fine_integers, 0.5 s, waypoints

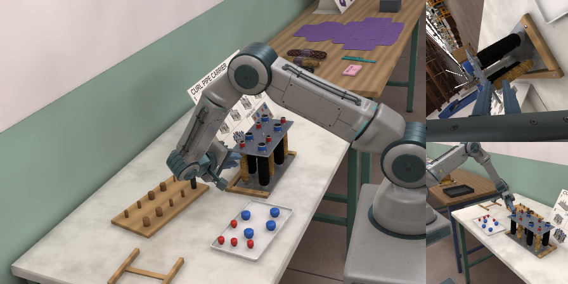R 540 -228 133, -33 -86 -39, 47 21 -86, 16. Base. Camera 62 1058 906, 35 -82 -46, -94 -34 -10
53987,-22757,13320,9574,24371,-17315,1586,0,0,0

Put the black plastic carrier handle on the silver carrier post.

59970,-23474,16123,16723,23885,-11155,8005,2,0,-3
